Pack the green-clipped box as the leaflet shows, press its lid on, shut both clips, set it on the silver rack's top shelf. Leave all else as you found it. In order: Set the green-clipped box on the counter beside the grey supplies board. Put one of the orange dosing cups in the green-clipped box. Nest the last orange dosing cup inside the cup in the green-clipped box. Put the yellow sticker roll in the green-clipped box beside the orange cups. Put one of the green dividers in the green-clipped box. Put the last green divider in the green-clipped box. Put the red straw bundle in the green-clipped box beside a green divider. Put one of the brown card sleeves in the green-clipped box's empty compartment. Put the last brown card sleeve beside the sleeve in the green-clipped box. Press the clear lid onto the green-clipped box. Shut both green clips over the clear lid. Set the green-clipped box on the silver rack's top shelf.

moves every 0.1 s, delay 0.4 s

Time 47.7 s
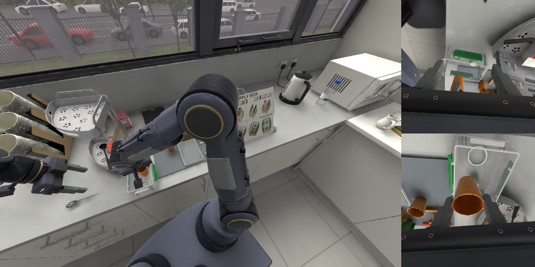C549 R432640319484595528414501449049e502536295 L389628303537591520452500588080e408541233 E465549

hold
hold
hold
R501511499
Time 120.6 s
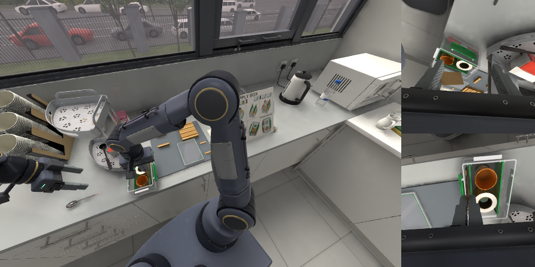C549 R441637319498600505406500467002e508538309 L389624303537589525429511569080e410539231 E465549

R501513499 L501494500497488497500
R501517500 L501496500498490497500
R501520500 L501497500499493498500
R501521500 L501498500499495499500
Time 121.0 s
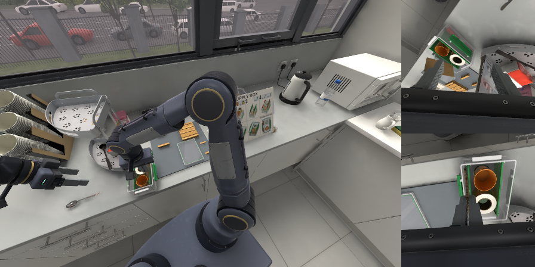C549 R440639319498600505406500467002e507539309 L389622304536589528415519549080e411538229 E465549

R502519499
R502515500
R501508500
hold
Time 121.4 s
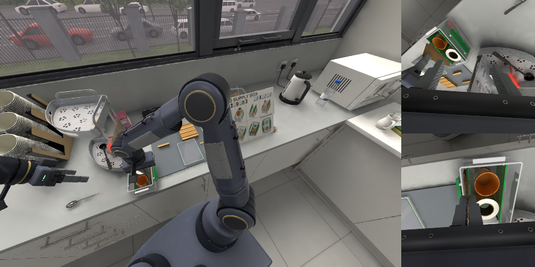C549 R440646319498600505405500467002e503540310 L389620304536588531410524535080e412538228 E465549

hold
hold
R501500499500500501539 L501499499500500500460
L501499499500500500460
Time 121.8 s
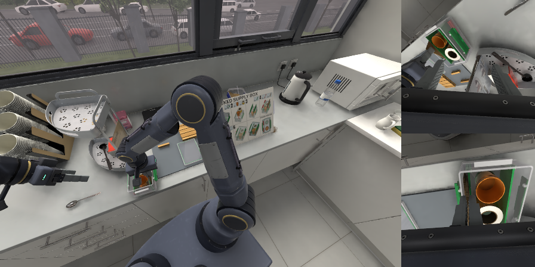C549 R440652319498600505405500467002e500542311 L389620304535588531409525533080e413538228 E465549

L501499500500500500460
hold
hold
L502499499500500500466
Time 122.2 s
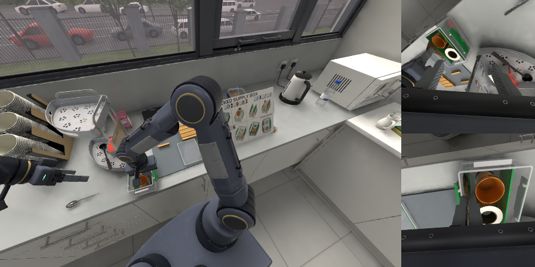C549 R440652319498600505406500467002e500542311 L389620304535588531409525534080e413538228 E465549

hold
hold
hold
hold
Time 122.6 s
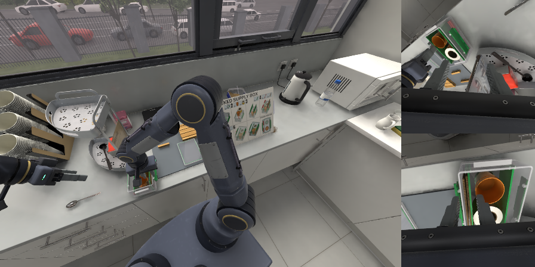C549 R440653319498600505405499467035e500542311 L389620304535588531409525534055e412538228 E465549

R502495500 L504500500
R504484502 L514502503500498500500
R509476507501500502500 L527504506499495499500
R522481519501499504500 L541506508498493498500
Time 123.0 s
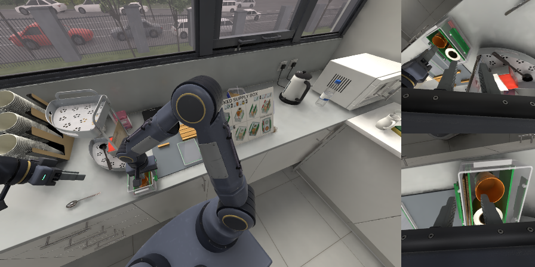C549 R440652319498600505405499467041e500542311 L389620304536588531409525534035e413538228 E465549

R533491530501498506500 L551508510498492498500
R539500536501498508500 L555508512498491498500
R541504537502498509500 L557509513498490498500
R541506537502498508500 L555510515497490498500
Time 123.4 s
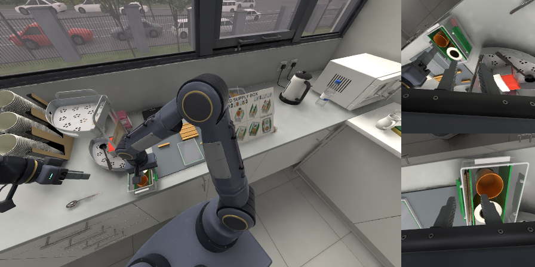C549 R441647320497600506406499467041e505540311 L394621305535588532408526531035e414537227 E465549

R541506538502498508500 L554512519497490497500
R539506537501498508500 L549514524498491497500
R539506536501498508500 L545516529499491497500e513501534
R540505536502497508500 L541518534499492498500
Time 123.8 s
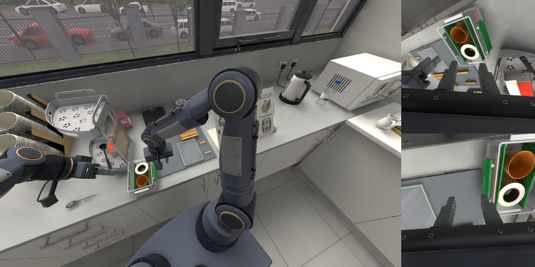C549 R455646334486599507407490465041e521537313 L415624310534588533406529518035e418535225 E465549

R540505536502497508500 L537519538498492498500
R540506536502498508500 L536520540498492498500
R537505534502498507500 L535520541499492498500
R531504527502498506500 L535520540499492498500
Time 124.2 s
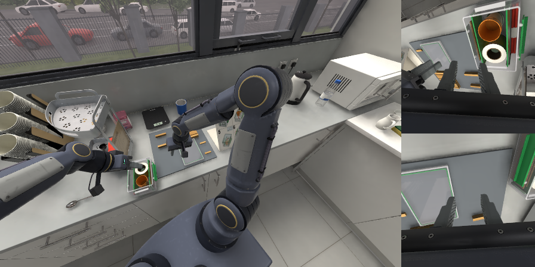C549 R471649349474596508410479462041e535538315 L436631320532588534406533504035e422535235 E465549

R522502519501498504500 L535520539499492497500
R515501512501499503500 L534520539499492497500
R509501508 L533519539499493498500
R504501503 L528515533499494499500
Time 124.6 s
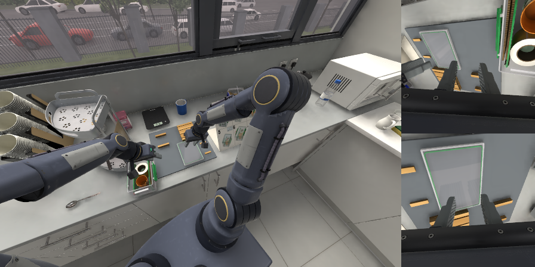C549 R487651364463593509414470459041e545541317 L451639336531588535407535492035e430539254 E465549

L524513526499495499500
L516509517500496499500
L509504510500497499500
L503501504
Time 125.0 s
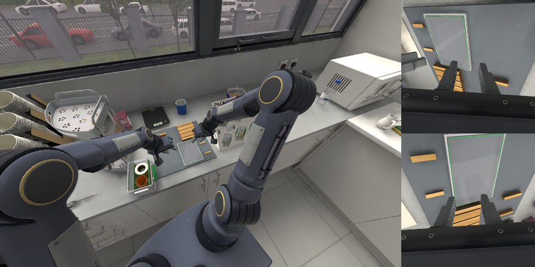C549 R494652371459591510416466457041e549543319 L465648353530588536409538481035e440547270 E465549

hold
hold
hold
hold
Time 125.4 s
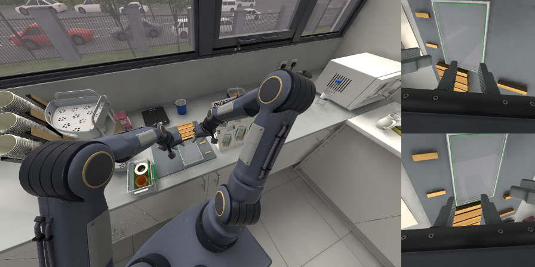C549 R494652371459591510416467457041e549543319 L472652361528589537411539475035e447552278 E465549

hold
R499499498 L499498498
L498498498
hold
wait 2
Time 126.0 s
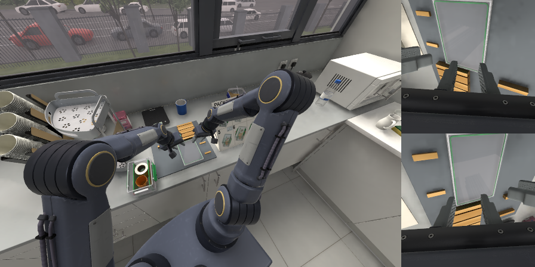C549 R494652371459591510416467457041e549543319 L472652362528588537411539475035e448553278 E465549

R499509498500499500500 L501510499
R497520498 L501521499
R497528498 L501530499
R498529498 L501530500501500499500
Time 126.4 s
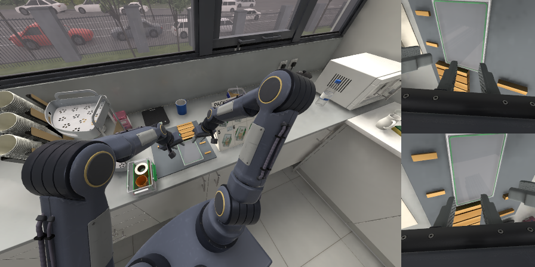C549 R494652371459591510416467457041e549543319 L472652362528588537411539475035e447553278 E465549

R499525497 L501526499
R498518497 L501519498
R498510497 L502510499
R497504498 L503504500
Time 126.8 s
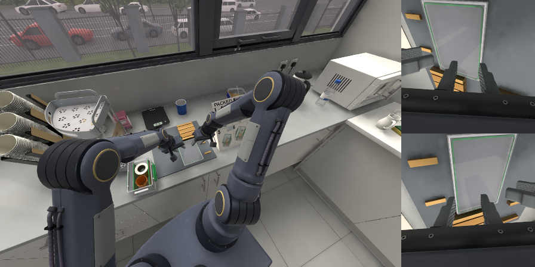C549 R493663371459591509417467456041e548548327 L472663362529588537411539475035e446558283 E465549

R496500498 L504500501
R495499497 L505500501
R496499497 L505500501
L505500501
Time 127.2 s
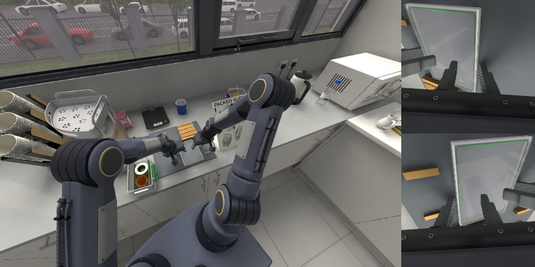C549 R493668370459591509417467456041e548551331 L473668362529588537412540475035e445561285 E465549

hold
hold
R497490498 L505491501
R497479498 L505481501
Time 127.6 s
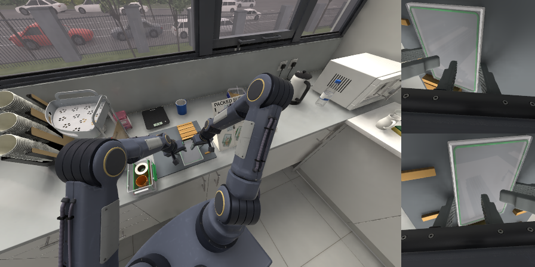C549 R492668370459591510416467456043e546551331 L474668363528589537411539475037e447561286 E465549

R496468497 L504468500e506485487
R495461495 L503459498e507482483
R492454494 L500452496e502479478
R486452490 L494451493e495478476
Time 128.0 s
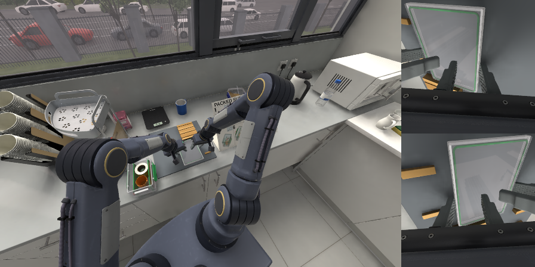C549 R492666370460591510416467457043e546550330 L474666363528589537411539475037e447561285 E465549

R474463480 L482462484
R462479471499500501500 L470478474500502499500
R455492465 L462492469500503499500
R453497464500501501500 L460497468
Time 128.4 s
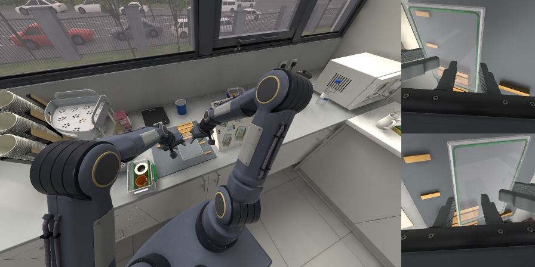C549 R491650369460591510416468456043e547542319 L473650362528588537411539475037e449553278 E465549

R454500464 L461500468
R453500463500501502500 L460500467501502499500
R453501463 L460500467
R452501463499501501500 L460500467500503499500
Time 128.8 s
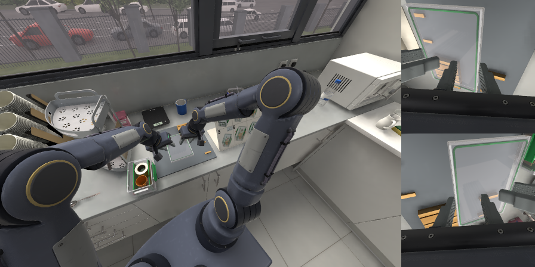C549 R475643357460591511415468458043e544538312 L457643350528589537411539476037e438544266 E465549

R453500464 L460500467
R453500464500500502500 L461500467500502499500
R454500464500500502500 L462500467500502499500
R456501466500501502500e463500494 L464501469e482499480
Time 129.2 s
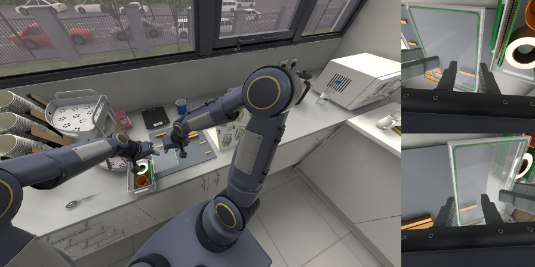C549 R460643346460591512415468459043e537537313 L442644339529588537411539478037e428541258 E465549

R466503474 L473504477500502499500e487501488
R475506481 L483507484e490502495
R487504490 L495505492
hold
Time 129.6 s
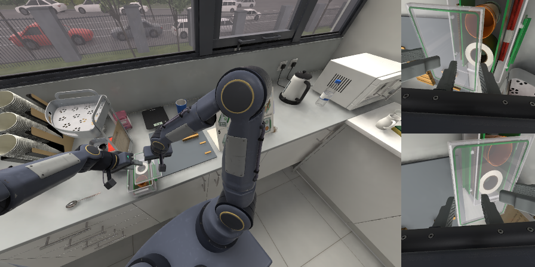C549 R443644332461591512414469461043e523537311 L425644326530589536410538480037e418540248 E465549

hold
hold
R496500498500500502500 L504501501
R496502499 L504503502501502499500
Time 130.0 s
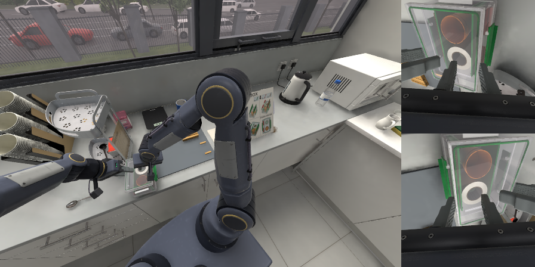C549 R436647327461591512413468461043e513537309 L417647320530589535410538480037e415540245 E465549

R497504499 L504504502
R497504499500500502500 L505505501
R497504498 L505505500500501498500
R497504498 L505505500
